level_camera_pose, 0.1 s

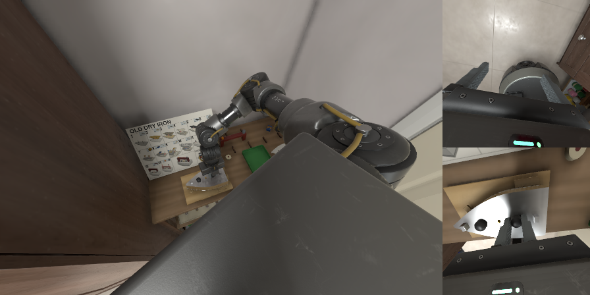R -43 727 343, 0 100 0, 90 0 43, 22. L -277 1038 -445, 0 100 0, -32 0 95, 110. Base. Head -40 55. Camera 1608, 0 82 57, 100 0 0
R489682336500600500590500543022 L431760139500600500468500595110 B500500500 E500500

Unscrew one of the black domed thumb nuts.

R489681335500600500552500586017
